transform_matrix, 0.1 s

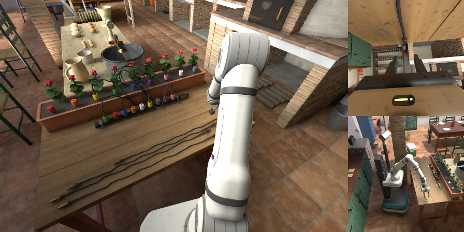R 567 -363 868, 21 -79 -57, 97 26 1, 42. Base. Camera 3 131 1446, 68 -16 -71, -23 -97 0
matrix: -0.139 0.967 0.214 0.567 0.557 0.255 -0.790 -0.363 -0.819 0.009 -0.574 0.868; gripper: 0.042
base: 0.000 0.000 0.000

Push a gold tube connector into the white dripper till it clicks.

matrix: -0.140 0.967 0.214 0.567 0.554 0.255 -0.792 -0.362 -0.820 0.008 -0.572 0.861
base: 0.000 0.000 -0.001
